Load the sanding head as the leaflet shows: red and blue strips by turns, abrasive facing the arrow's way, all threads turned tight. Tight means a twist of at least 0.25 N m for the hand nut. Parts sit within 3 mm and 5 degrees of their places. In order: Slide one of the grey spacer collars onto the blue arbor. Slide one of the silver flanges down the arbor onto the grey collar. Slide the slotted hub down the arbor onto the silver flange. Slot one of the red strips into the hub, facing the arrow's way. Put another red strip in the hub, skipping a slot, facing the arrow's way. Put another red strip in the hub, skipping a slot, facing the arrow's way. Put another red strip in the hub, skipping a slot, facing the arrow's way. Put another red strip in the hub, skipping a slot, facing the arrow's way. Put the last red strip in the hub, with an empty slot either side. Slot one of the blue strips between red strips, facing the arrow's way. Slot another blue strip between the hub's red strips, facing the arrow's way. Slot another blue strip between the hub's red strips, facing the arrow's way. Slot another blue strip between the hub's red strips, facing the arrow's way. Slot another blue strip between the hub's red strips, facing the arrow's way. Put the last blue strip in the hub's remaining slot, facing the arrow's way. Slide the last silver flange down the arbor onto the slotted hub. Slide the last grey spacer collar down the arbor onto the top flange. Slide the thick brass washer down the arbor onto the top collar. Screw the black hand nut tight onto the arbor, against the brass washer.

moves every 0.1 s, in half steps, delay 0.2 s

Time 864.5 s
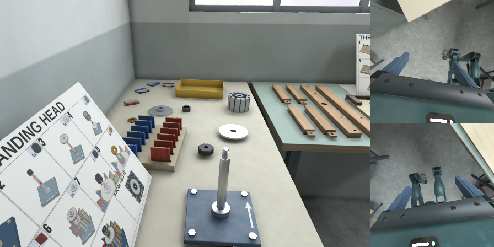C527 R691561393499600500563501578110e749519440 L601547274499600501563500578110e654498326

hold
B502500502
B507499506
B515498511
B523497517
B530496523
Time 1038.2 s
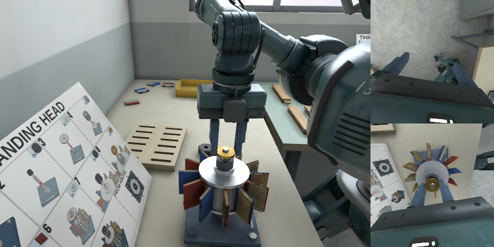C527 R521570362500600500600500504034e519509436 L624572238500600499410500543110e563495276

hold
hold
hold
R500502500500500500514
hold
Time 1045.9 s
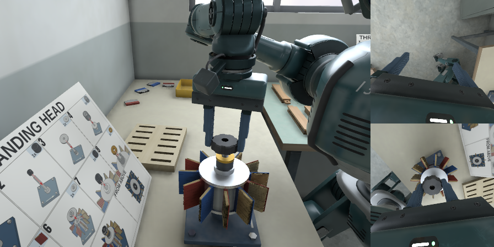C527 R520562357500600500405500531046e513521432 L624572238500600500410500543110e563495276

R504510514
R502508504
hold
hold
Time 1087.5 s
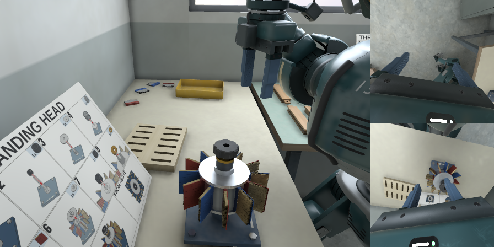C527 R537544378499600500535500406059e538491453 L624572238500600500410500543110e563495276

hold
hold
hold
hold
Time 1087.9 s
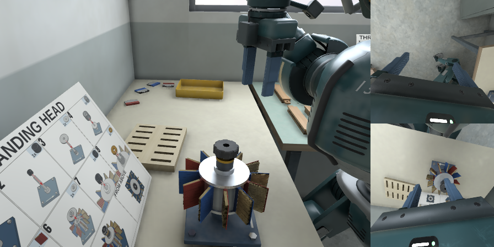C527 R537544378500600500535500406059e538491453 L624572238500600500410500543110e563495276

hold
hold
hold
hold
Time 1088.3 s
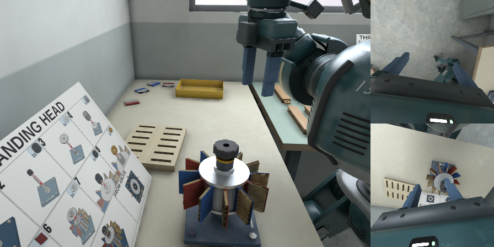C527 R537544378500600500535500406059e538491453 L624572238500600499410500543110e563495276

done
